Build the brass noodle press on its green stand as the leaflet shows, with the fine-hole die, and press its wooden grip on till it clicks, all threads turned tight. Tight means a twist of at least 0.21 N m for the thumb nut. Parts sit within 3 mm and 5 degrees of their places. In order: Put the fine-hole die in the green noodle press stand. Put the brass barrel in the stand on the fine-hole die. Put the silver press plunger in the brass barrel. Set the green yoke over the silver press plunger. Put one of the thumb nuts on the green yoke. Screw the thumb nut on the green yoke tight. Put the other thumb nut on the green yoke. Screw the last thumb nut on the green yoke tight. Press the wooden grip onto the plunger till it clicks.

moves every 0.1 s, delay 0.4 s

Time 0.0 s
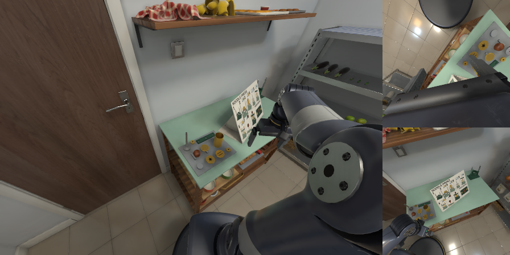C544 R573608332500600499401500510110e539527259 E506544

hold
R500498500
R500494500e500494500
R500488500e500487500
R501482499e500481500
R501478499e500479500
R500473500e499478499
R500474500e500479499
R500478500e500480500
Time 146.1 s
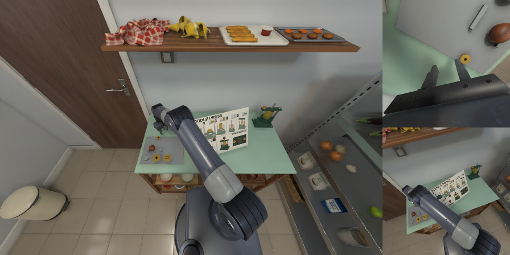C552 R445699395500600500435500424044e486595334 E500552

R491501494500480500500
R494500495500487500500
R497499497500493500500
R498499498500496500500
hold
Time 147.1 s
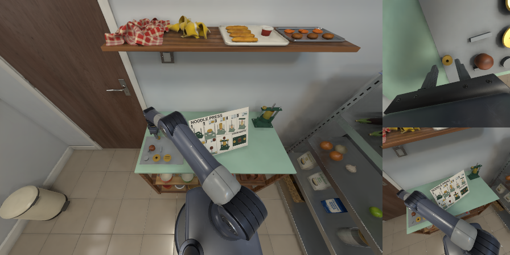C552 R434701389500600500499500400044e480600331 E500552

R500518497
R501521497
R501516498
R501508498
hold
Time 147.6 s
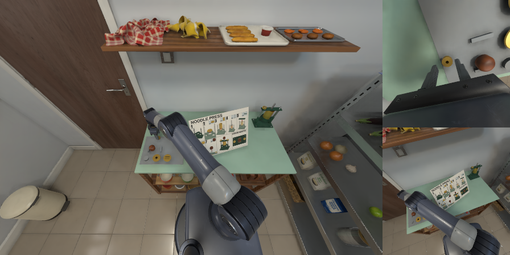C552 R434704389501600499500499400044e479601331 E500552

hold
R501499500500500500460
R501499500500500500460
R501499499501500501460
R501499499501500501467
R501499499500500500500
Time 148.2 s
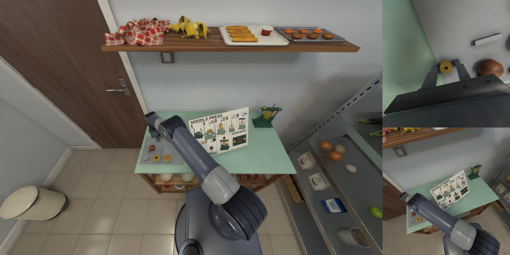C552 R434710388500600499500499400044e479606332 E500552

hold
hold
hold
R509492504500496500500
R518485509500491500500
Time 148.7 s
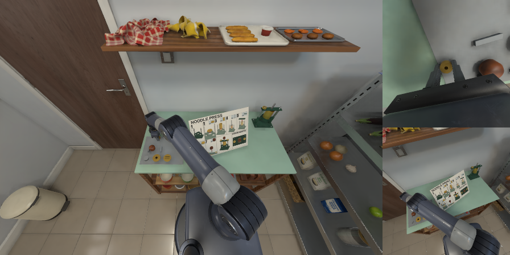C552 R434710388500600500500500400029e479606332 E500552

R528477515500486500500
R534473518500482500500
R538470521500481500500
R539469521500480500500
R539469521500480500500
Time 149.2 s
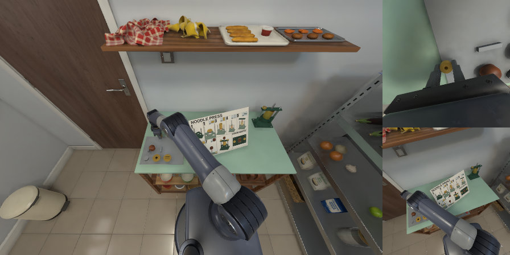C552 R439706391500600500509500400029e481603333 E500552

R539469521501480500500
R540469521501480499500
R540469521500480499500
R539469521500480500500
R539469522500479500500
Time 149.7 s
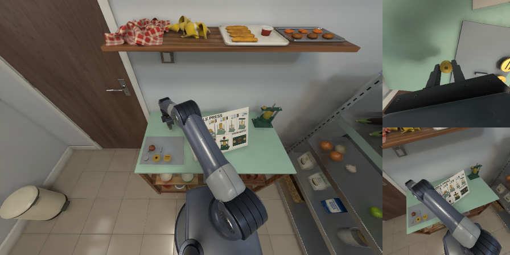C552 R459690403500600500544500410029e493590337 E500552

R539469521500479500500
R538470520500481500500
R534473517500483500500
R528479514500485500500
R520484510501489500500
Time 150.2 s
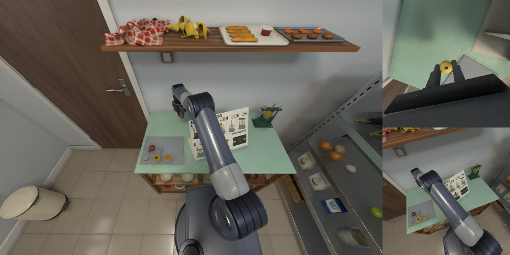C552 R480674414500600500575500434029e505583340 E500552

R514489507501493499500
R509493504500496499500
R505496502500498500500
R503497501
hold
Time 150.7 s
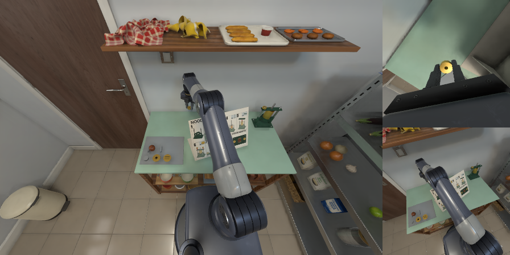C552 R495662423500600500590500456029e514582342 E500552

hold
hold
B500498500
B500492500
B500482500
B500472501
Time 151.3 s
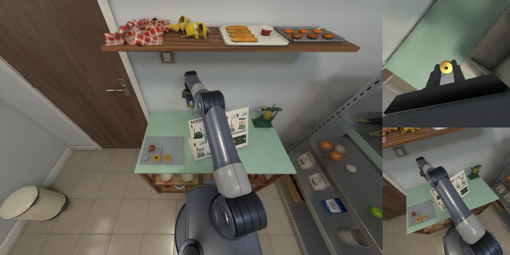C552 R497661424500600500591500459029e515583343 E500552

B500464501
B501456500
B501449500
B500442501
B500437501
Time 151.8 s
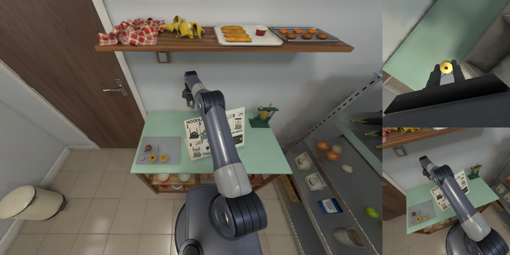C552 R498661424500600500591500458029e514583343 E500552

B501434501
B501432501
B500430501
B500431501
B501433501
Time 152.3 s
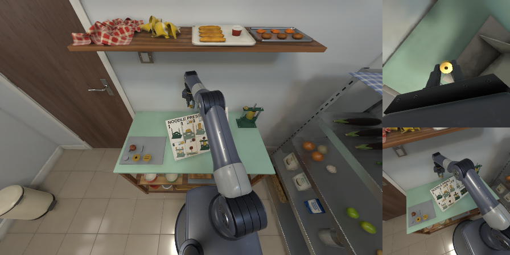C552 R497661424500600500591500458029e512583343 E500552

B501435501
B500441501
B500445501
B500453500
B501460500
